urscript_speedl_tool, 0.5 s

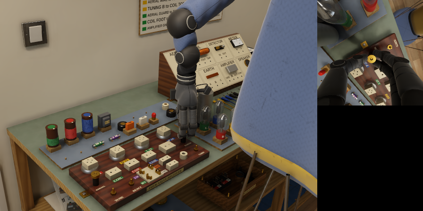R 109 602 1033, 3 100 0, 18 0 -98, 11, tips 0 -17 176, 15 16 178, -15 17 178. Base. Camera 670, 2 44 90, 100 -4 0

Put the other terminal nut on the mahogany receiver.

speedl(in_tool([0.006, 0.005, 0.002, -0.01, -0.01, 1.82]), a=5)
rq_move(255)
set_thumb([0.000, 0.000, 0.000])
set_index([0.000, 0.000, 0.000])
set_middle([0.000, 0.000, 0.000])
set_base([0.000, 0.000, 0.000])
